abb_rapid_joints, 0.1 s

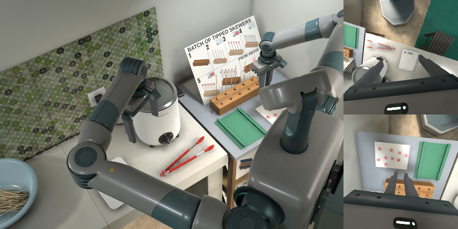R joints 16 95 -48 100 88 -58 37, 379 -672 143, 0 -2 -100, 48 88 -2, 24. L joints 97 11 -84 92 -82 97 -98, 577 -38 411, 0 0 -100, 0 100 0, 128. Torso joints 813. Base. Camera -91 690 1518, 41 -54 -74, -85 -53 -8
T_ROB_R: MoveAbsJ [15.7,94.6,-47.7,99.6,87.6,-57.8,36.6], vmax, fine, tool0;
T_ROB_R: g_MoveTo 23.5;
T_ROB_L: MoveAbsJ [97.4,11.1,-84.2,92.0,-82.5,96.9,-98.3], vmax, fine, tool0;
T_ROB_L: g_MoveTo 128.0;
Set_torso [813.1];
Set_base [0.0,0.0,0.0];

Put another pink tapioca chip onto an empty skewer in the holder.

T_ROB_R: MoveAbsJ [11.6,92.8,-52.6,102.4,82.4,-49.2,50.0], vmax, fine, tool0;
T_ROB_L: MoveAbsJ [97.4,11.2,-84.2,92.1,-82.5,96.9,-98.3], vmax, fine, tool0;
